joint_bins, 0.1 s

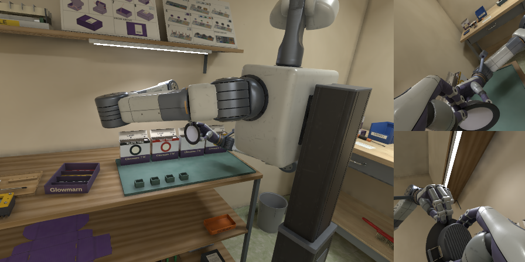R joints 7 16 -15 89 135 -53 -48, 497 -44 210, -8 100 0, 78 6 62, 67, tips 16 5 125, 23 88 125, 6 87 125, -10 43 56, -22 42 51. L joints 75 36 -78 103 98 -49 -26, 497 -23 265, 3 -23 -97, -9 97 -23, 0, tips 16 -41 123, 22 -54 125, 7 -53 125, -9 -40 59, -21 -39 54. Torso joints 790. Camera -304 657 564, 71 -63 -31, -65 -76 7

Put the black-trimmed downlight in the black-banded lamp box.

128 130 129 128 128 128 129 204 128 123 128 128 132 128 128 132 128 128 128 129 128 128 128 128 129 129 128 129 127 126 0 128 128 128 128 128 128 128 128 128 128 128 128 128 128 128 128
